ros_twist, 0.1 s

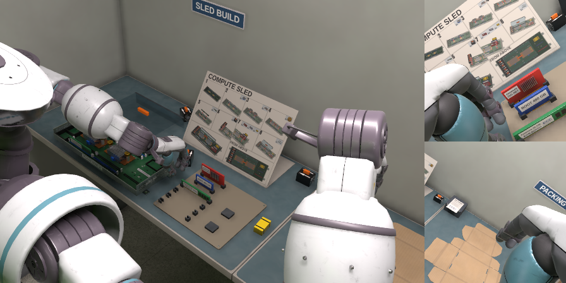R 429 -545 531, 0 0 -100, 100 0 0, 119, tips 21 -14 152, 30 130 154, 6 130 155. L 637 130 89, 16 1 -99, -99 0 -16, 13, tips 21 -42 153, 34 -74 155, 9 -75 154. Base. Camera -206 -756 1133, 60 52 -60, 67 -75 2

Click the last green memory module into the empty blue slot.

right_twist: {linear: {x: 0.000, y: 0.000, z: 0.000}, angular: {x: 0.00, y: 0.00, z: 0.00}}
right_gripper: {position: 0.119}
right_thumb: {thumb_x: 0.000, thumb_y: 0.000, thumb_z: 0.000}
right_index: {index_x: 0.000, index_y: 0.000, index_z: 0.000}
right_middle: {middle_x: 0.000, middle_y: 0.000, middle_z: 0.000}
left_twist: {linear: {x: 0.039, y: -0.176, z: -0.055}, angular: {x: -0.03, y: -0.05, z: 0.01}}
left_gripper: {position: 0.012}
left_thumb: {thumb_x: 0.000, thumb_y: 0.000, thumb_z: 0.000}
left_index: {index_x: 0.000, index_y: 0.000, index_z: 0.000}
left_middle: {middle_x: 0.000, middle_y: 0.000, middle_z: 0.000}
cmd_vel: {linear: {x: 0.000, y: 0.000}, angular: {z: 0.00}}
